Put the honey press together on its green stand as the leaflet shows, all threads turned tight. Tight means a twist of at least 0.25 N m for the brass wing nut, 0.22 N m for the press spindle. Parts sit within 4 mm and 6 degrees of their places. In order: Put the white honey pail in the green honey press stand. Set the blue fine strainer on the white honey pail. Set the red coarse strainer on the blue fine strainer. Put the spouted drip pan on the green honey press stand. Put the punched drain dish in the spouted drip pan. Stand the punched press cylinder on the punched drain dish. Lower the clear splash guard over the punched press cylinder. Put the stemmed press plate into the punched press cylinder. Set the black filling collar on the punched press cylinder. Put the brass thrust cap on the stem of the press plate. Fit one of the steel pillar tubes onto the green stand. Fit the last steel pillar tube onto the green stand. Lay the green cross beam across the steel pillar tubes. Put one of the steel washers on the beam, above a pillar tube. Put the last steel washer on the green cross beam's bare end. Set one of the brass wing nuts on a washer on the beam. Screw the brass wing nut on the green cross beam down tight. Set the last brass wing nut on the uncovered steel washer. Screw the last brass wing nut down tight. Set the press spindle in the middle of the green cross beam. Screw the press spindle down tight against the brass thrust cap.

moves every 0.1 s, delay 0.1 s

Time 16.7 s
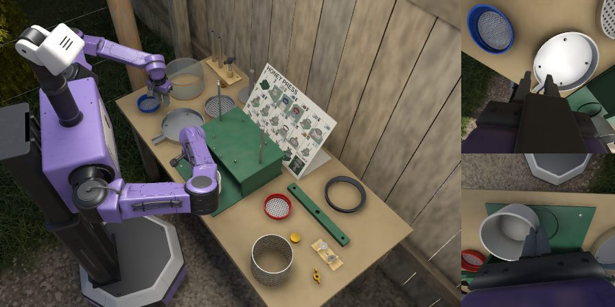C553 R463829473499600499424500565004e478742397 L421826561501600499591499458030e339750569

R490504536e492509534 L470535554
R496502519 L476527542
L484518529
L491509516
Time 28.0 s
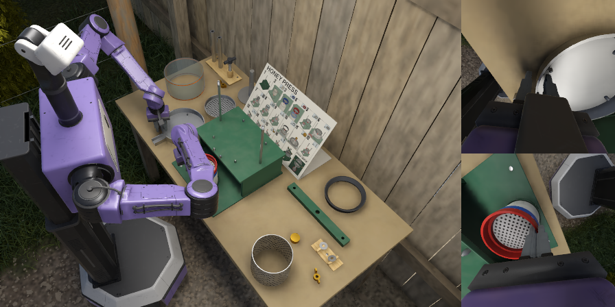C553 R458826469500600500406500465005e479746392 L419851543500600500599500513026e367739576

R501501500500500500517 L500500500500500500474
hold
R500501500
hold
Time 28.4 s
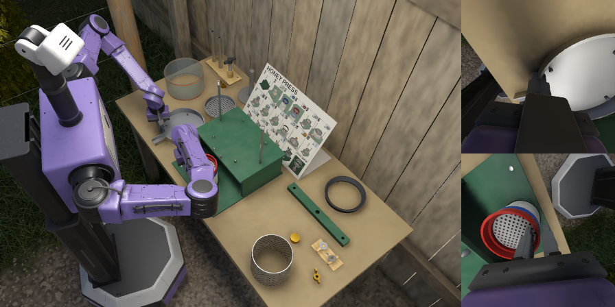C553 R458826469500600500406500465022e479746392 L419851543500600500599500513004e366739576

R500495500 L500495500
R500485500e501493497 L500488500
R503477495e501490492 L502479501
R507475487500501500500 L507473503e474504498
R515479473500502500500 L516464507e478504497
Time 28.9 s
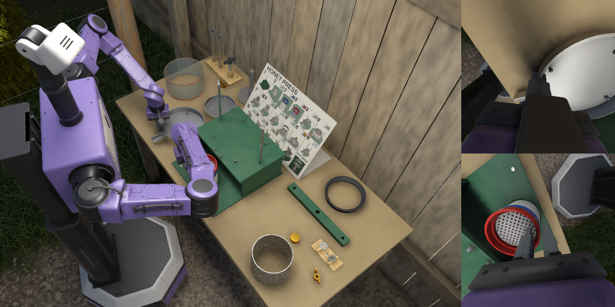C553 R459822469500600500406500465022e479744391 L419848543499600500599501513004e364739576

R525484458500504500500 L527456513
R533487447500505500500 L538449518
R537491441500505500500e489494436 L544448521
R539493440500505500500e484498437 L547449522
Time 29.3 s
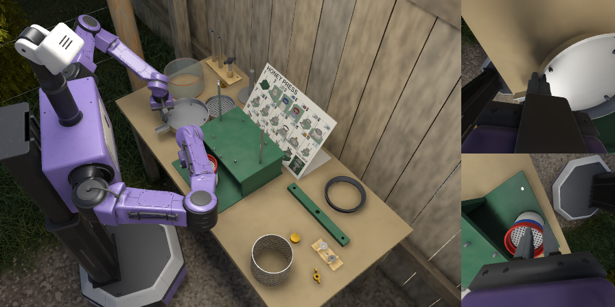C553 R467816455501600500405501470022e478739371 L428833548499600499599502513004e360738576

R541496441499505501500e481499441 L548450523
R542497442499505500500e478498446 L549451524
R543497442499505500500e476499451 L550451524
R543497442500505500500 L551452522
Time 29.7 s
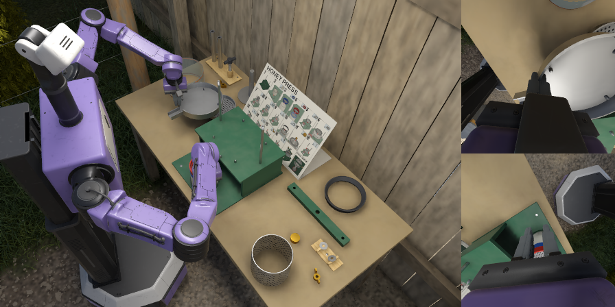C553 R481814435500600500403500475022e470739352 L444816556498600499599502513004e371729576

R543497442500505500500 L552452519
R542497441500505500500 L554453514
R540496440499505500500 L555454510
R538496439499505500500e476501474 L557456505
